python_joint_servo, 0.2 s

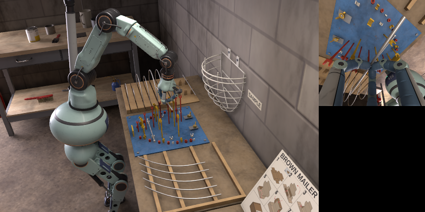R joints 30 20 101 7 60 145, 386 -212 995, -11 10 -99, -99 -2 10, 2, tips 0 -12 132, 6 4 132, -6 4 133. Torso joints 268. Base. Camera 112 -1635 1871, 14 84 -53, 98 -21 -7
arm.servo_j([0.516, 0.349, 1.761, 0.122, 1.051, 2.539])
arm.gripper.move(0.002)
arm.move_thumb(0.000, -0.012, 0.132)
arm.move_index(0.006, 0.004, 0.132)
arm.move_middle(-0.006, 0.004, 0.133)
torso.move(0.268)
base.move(0.000, 0.000, 0.000)

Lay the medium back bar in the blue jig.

arm.servo_j([0.527, 0.440, 1.770, 0.113, 0.957, 2.605])
arm.gripper.move(0.000)
arm.move_thumb(0.000, -0.009, 0.131)
arm.move_index(0.001, 0.001, 0.128)
arm.move_middle(-0.001, 0.000, 0.128)
